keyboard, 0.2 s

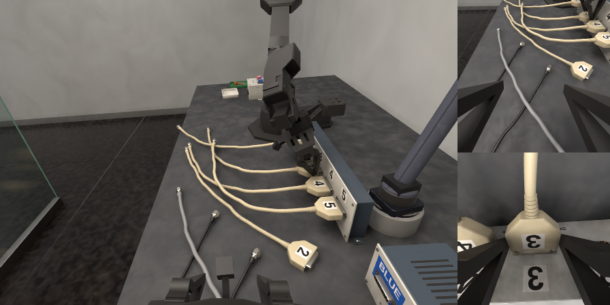R 172 354 500, 43 90 0, 0 0 100, 52. L -21 299 179, -1 59 80, 100 6 -4, 66. Camera 414, -4 52 85, 100 8 0

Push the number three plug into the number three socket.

R> d2 s1 q2 x5
